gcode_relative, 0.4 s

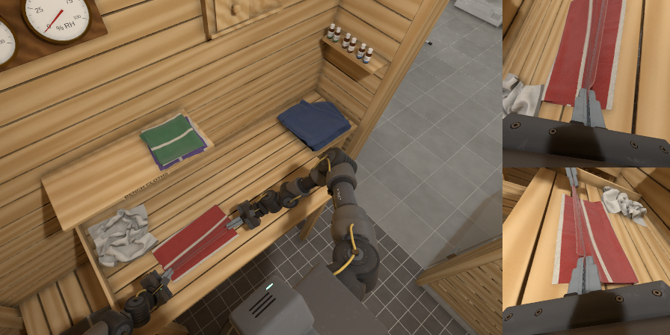R 488 -190 47, 31 82 -48, 86 -3 51, 2. L 494 104 50, 38 -62 -68, -86 3 -51, 2. Base. Camera 122 47 1189, 39 -37 -85, -66 -75 2

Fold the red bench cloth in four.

T1 G91 G1 X-20.4 Y-1.7 Z-16.6 A-1.4 B2.3 C-0.7 S0.0
T2 G91 G1 X-19.6 Y-2.5 Z-16.6 A1.0 B2.1 C0.7 S0.3
